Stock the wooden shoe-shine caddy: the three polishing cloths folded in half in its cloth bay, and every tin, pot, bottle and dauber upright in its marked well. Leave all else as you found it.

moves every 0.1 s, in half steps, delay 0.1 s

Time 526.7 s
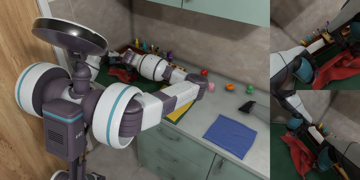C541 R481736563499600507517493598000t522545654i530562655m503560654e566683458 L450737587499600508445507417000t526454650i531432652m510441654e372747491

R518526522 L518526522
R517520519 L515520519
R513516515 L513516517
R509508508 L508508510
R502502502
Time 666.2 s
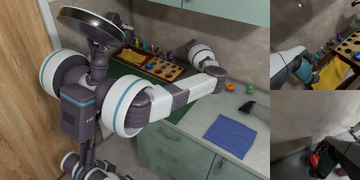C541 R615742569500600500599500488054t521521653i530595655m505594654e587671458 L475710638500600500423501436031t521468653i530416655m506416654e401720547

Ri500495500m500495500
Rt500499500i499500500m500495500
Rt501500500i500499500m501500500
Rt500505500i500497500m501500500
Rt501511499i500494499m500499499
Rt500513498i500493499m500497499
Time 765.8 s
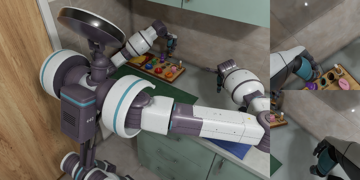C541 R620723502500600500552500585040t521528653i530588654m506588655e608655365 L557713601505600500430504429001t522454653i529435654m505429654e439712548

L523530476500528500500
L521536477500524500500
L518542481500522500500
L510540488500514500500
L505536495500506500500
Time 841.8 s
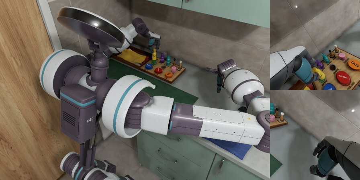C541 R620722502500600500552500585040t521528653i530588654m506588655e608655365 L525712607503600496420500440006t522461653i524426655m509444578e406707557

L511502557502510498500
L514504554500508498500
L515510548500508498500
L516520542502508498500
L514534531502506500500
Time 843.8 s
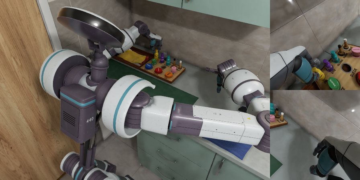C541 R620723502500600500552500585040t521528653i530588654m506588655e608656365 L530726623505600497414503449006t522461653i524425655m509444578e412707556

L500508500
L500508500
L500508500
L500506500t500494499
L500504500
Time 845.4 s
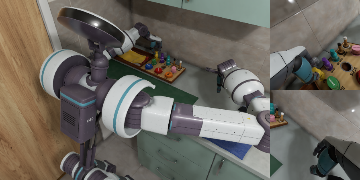C541 R620722502500600500552500585040t521528653i530588654m506588655e608655365 L530729623505600497414503449006t522461653i524425655m509444578e412708555

L500502498t501495499i501505499
Lt500499500i500502500
Lt500501500i500499500
hold
Lt500501500
Lt500501500i500499500
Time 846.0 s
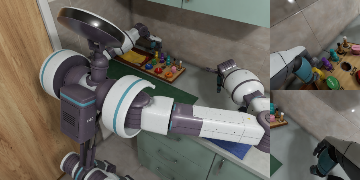C541 R620723502500600500552500585040t521528653i530588654m506588655e608656365 L530729623505600497414503449008t522463653i524424655m509444578e412709555

Lt500503500i499497500
hold
Lt500501500
Li500499500m500500502
Li500498500
Lt500502500i500496500m500501509
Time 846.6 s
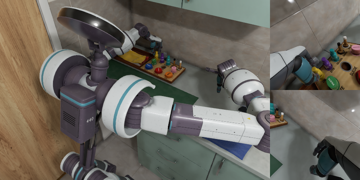C541 R620722502500600500552500585040t521528653i530588654m506588655e608655365 L530729623505600497414503449012t522465653i523421655m509445579e412709555

Lm500501506
Lm500501509
Lt500501500m499500507
hold
hold
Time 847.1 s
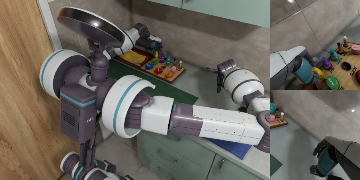C541 R620722502500600500552500585040t521528653i530588654m506588655e608655365 L530729623505600497414503449015t521467653i523417655m509446591e412709555

Lm500500501
hold
Lm500500501
hold
L500498500t500501500i499499500
L500490500
L498480500t500502500
L498470500i500499500
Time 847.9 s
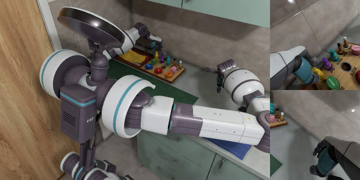C541 R620722502500600500552500585040t521528653i530588654m506588655e608656365 L530728623505600497414503449016t521467653i523416655m508446593e412708555

L500466500502504500500
L504464501506514501500t500502500i500497500
L506468501508522502500t500501500i499499500
L508478502508526500500t500503500i499497500
L508490502508526500500t501501500i500499500
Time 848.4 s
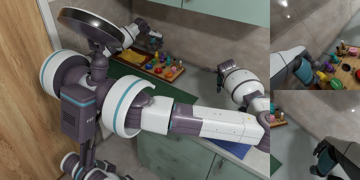C541 R620722502500600500552500585040t521528653i530588654m506588655e608655365 L531719623504600501409504459019t521470653i522414655m508446593e413704558

L510494502510526502500t501503500i500497500
L510494502510526502500t500501500i500499500
L510496502508526502500t500502500i500498500
L512498502508524500500
L514496503508524500500t500502500i500498500
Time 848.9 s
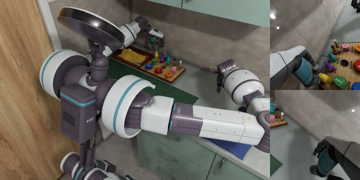C541 R620722502500600500552500585040t521528653i530588654m506588655e608655365 L534717624505599509401506485024t522472653i523411655m508446593e416701559

L512498502510526502500t500501500i499499500
L511498504510526502500t500502500i499498499
L513500505508526502500t500501500i499500499
L515500505508526502500t500502500i500498500
L517500507510526500500t500502500
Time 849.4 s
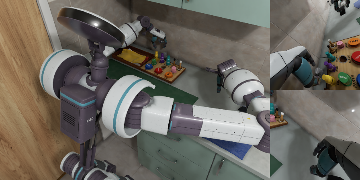C541 R620722502500600500552500585040t521528653i530588654m506588655e608655365 L538717626507598517401505510026t521474653i522410654m508446593e422697560

L519506510510526500500t500502500i500498500
L522508514510528502500
L523510517510528502500t500502500i499498500
L525516517510526502500
L523520517508520502500t500502500
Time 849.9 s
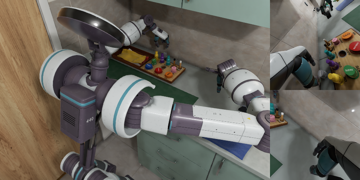C541 R620722502500600500552500585040t521528653i530588654m506588655e608655365 L543719629511597523406502533030t521476653i522407655m508446593e429693560

L524522515506514501500i500499500
L518528514504510501500
L514532511504506501500
L509532508502504500500
L507526503
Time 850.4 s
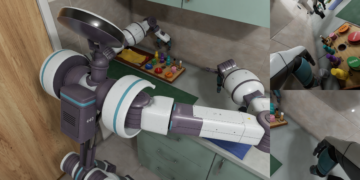C541 R620723502500600500552500585040t521528653i530588654m506588655e608656365 L548727633513596526410500544031t521478653i522406655m508446593e439690559

L504514503
L502506502
hold
hold
hold
L500506502
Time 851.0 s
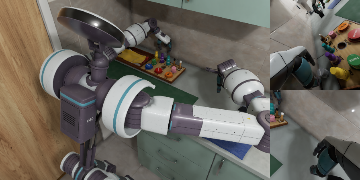C541 R620722502500600500552500585040t521528653i530588654m506588655e608655365 L549729633513596526410500544031t521478653i522406655m508446593e441690558

L500514502
L500520500
L500524500
L498524500e494506499
L500524500
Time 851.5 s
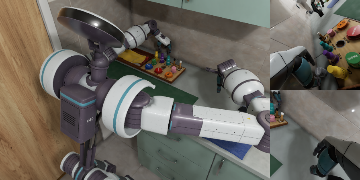C541 R620723502500600500552500585040t521528653i530588654m506588655e608656365 L549735633513596526410500544031t521478653i522406655m508446593e440692558

L500524502
L500524500
L500518500
L500512500
L500508500
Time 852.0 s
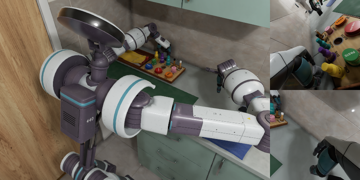C541 R620722502500600500552500585040t521528653i530588654m506588655e608655365 L549740634513596526410500544031t521478653i522406655m508446593e441693557

L500506500
hold
L500502500
hold
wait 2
L498500498t500499500i500502500
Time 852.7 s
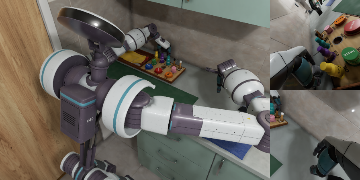C541 R620722502500600500552500585040t521528653i530588654m506588655e608655365 L549741634513596526410500544031t521478653i522406655m508446593e441693557

L499500496t500495500i500505500m500500498
Lt500499500i500502500m501500500
Lt500496500i500504500
Lt500496500i500506500m500500501
hold
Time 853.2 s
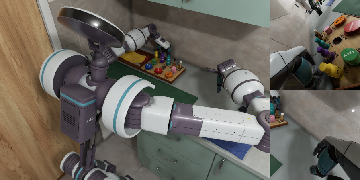C541 R620722502500600500552500585040t521528653i530588654m506588655e608655365 L549741633513596526410500544025t521473653i522411655m509446593e440694557

Lt500496500i501506500
Lt500496500i501506500
Lt500496500i501506500
Lt500500499i500502500
Lt500496499i500504499m500500499
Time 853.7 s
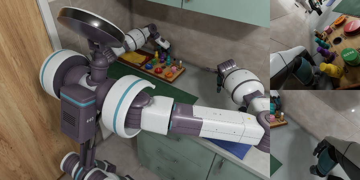C541 R620722502500600500552500585040t521528653i530588654m506588655e608655365 L549741633513596526410500544018t521470653i523417655m509446593e440694557

Lt501493499i501508498m500501496
Lt501492499
Lt500491499i501509498m500500496
Lm500500496
Lm500500496
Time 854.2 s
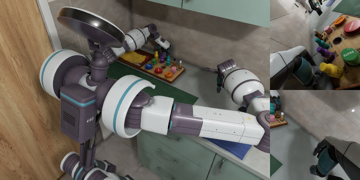C541 R620722502500600500552500585040t521528653i530588654m506588655e608655365 L549741633513596526410500544017t521470653i523418655m509446588e440694557

Lt501491498m500500496
hold
Lm500500496
hold
Lm500500497
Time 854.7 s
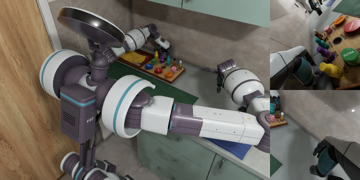C541 R620722502500600500552500585040t521528653i530588654m506588655e608655365 L549741633513596526410500544017t521469653i523418655m509446582e440694557

L500494500m500499498
L500490500
L500484500
L500484500m500499499
L500486500
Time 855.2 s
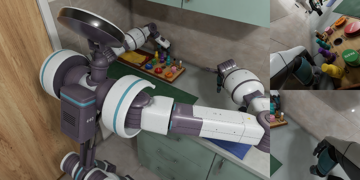C541 R620722502500600500552500585040t521528653i530588654m506588655e608655365 L549738633513596526410500544017t521469653i523418655m509445580e440693557

L500490500
L500494502
L500496502
L500498500
hold
hold
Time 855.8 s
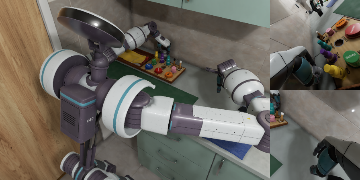C541 R620722502500600500552500585040t521528653i530588654m506588655e608655365 L549736633513596526410500544018t521469653i523418655m509444579e440693558

hold
L498490500
L498478500
L500468500
L500462500
L500454498
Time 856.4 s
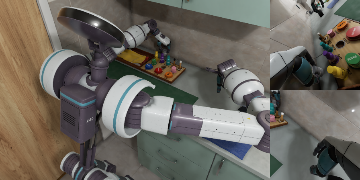C541 R620722502500600500552500585040t521528653i530588654m506588655e608655365 L549730633513596526410500544018t521469653i523418655m509444579e440691559

L499450494
L499448485
L500448478
L498454469e476498508
L496464458
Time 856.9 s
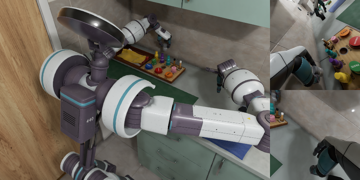C541 R620722502500600500552500585040t521528653i530588654m506588655e608656365 L548717628513596526410500544018t521469653i523418655m509444579e436688561

L493474452
L492482446
L491492443
L493496442
L493500442
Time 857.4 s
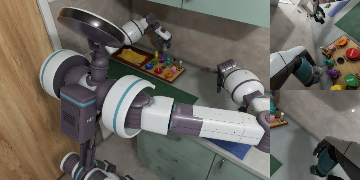C541 R620722502500600500552500585040t521528653i530588654m506588655e608656365 L547712615513596527410500544018t521469653i523418655m509444579e429693561

L491500443
L491504441
L491508441
L491518443
L491526451
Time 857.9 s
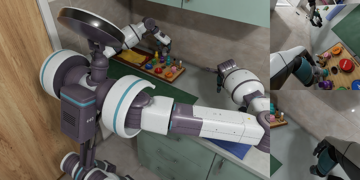C541 R620722502500600500552500585040t521528653i530588654m506588655e608656365 L544713600513596526410500544018t521469653i523418655m509444579e421701559

L494538468
L495548483498500500500
L497554493
L498556498
L500548500
